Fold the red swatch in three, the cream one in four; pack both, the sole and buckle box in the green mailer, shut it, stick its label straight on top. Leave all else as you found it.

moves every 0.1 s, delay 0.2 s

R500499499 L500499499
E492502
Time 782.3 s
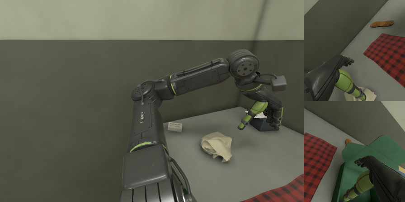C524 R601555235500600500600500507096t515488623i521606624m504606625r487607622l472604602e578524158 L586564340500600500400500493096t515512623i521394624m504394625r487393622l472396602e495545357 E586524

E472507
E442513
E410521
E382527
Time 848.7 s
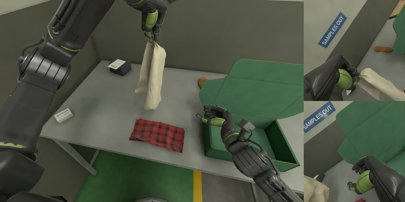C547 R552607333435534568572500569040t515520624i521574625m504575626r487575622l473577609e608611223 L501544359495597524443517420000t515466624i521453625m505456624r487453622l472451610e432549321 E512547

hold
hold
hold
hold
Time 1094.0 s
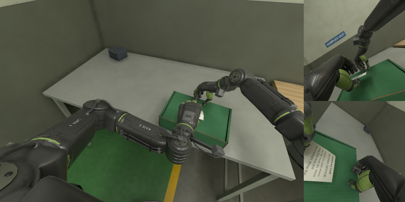C546 R563623369499600502434498575024t514528624i521567625m504566625r487568622l472569609e593573278 L544608334536574557478566428019t514471624i521437625m504437625r488436622l472434610e452592321 E521546

hold
Rt499496501 L501499500
Lt501501500
hold
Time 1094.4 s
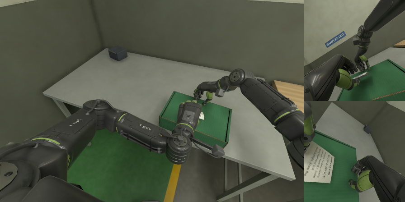C546 R563623369499600502434498575024t514528624i521567625m504566625r487568622l472569609e593573278 L545608334536574557478566428018t515470625i521437625m504437625r488436622l472434610e452592320 E521546

hold
hold
hold
R501502498t499496500
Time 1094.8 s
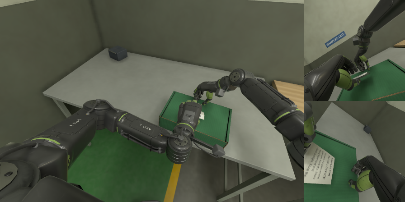C546 R563623369499600502434498575024t514527624i521567625m504566625r487568622l472569609e593573278 L545608334536574557478566429019t516471625i521437625m504437625r488436622l472434610e452592320 E521546

R501498498 L501499500t499500500
R501491498500499500500t500495500 L502499503500501500500
R499484498t500498500 L504500506
R497484499500497500500t501502500 L506501512500502500500
R497488500500496500500t501503500 L508502518500503500500
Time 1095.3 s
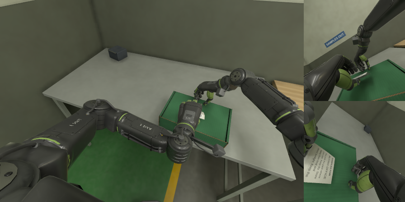C546 R563621369499600501433498574028t514523624i521567625m504566625r487568622l472569609e594571278 L545608335537574557477566429020t515471625i521437625m504437625r488436622l472434610e451592320 E521546

R496491501500496500500t501503500 L509502522500504500500
R496492501500496500500 L510502521500504500500e498492504
R497494498 L507505515t500500499e500494503
R497496496500498500500 L504509508499501501500
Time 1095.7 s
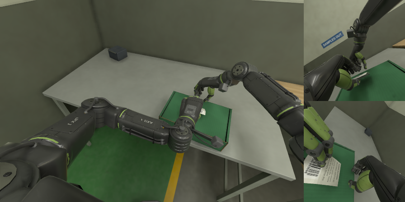C546 R562617369499600501429498570025t515526624i521567625m504566625r487568622l472569609e592569280 L550610343539574555474566430020t515471625i521437625m504437625r488436622l472434610e450589322 E521546

R496500492500498500500 L501511501492501505500
R495502489500497500500 L500511497485501508500
R496502490 L499507497486500507500
R497501494500499500500 L499504498490500505500
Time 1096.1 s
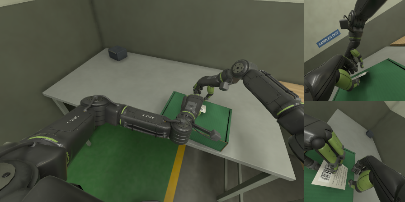C546 R560616367499600501426498567025t515527624i521567625m504566625r487568622l472569609e593570278 L551615346535582545468555423019t515471624i521437625m504437625r488436622l472434610e451588322 E521546

R498500496
Lt501500501
hold
R500499499
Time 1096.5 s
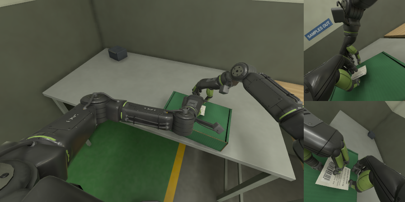C546 R559617365499600501425498567025t515527624i521567625m504566625r487568622l472569609e595570277 L551617345531588537466547419020t515471624i521437625m504437625r488436622l472434610e451587323 E521546

hold
hold
hold
L499500498t499500500
hold
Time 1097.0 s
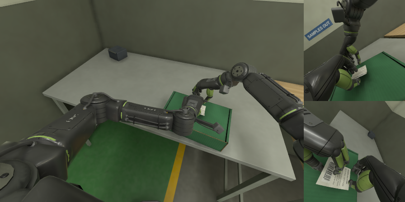C546 R560617365499600501425499567025t515527624i521567625m504566625r487568622l472569609e594570277 L551617345531587537466547419020t516471625i521437625m504437625r488436622l472434610e451587323 E521546

hold
hold
R499500498 L500499499498500501500e501496502
R499502496500499500500 L500501500497500501500e501494503
